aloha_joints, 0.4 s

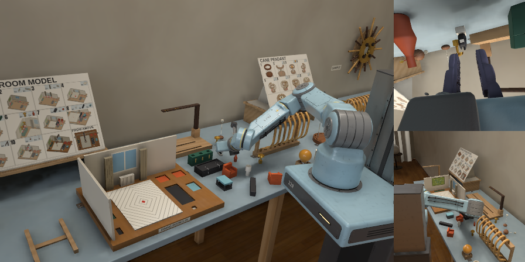R joints 112 90 57 123 49 -98 149, 235 -496 28, 6 -78 -62, 100 7 1, 22. Torso joints 590. Base. Camera 794 753 702, -29 -87 -40, -96 29 7
[1.947, 1.577, 0.996, 2.143, 0.861, -1.716, 2.598, 0.30, 0.590, 0.000, 0.000, 0.000]

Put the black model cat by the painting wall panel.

[1.935, 1.595, 0.979, 2.081, 0.832, -1.684, 2.585, 0.30, 0.590, 0.000, 0.000, 0.000]
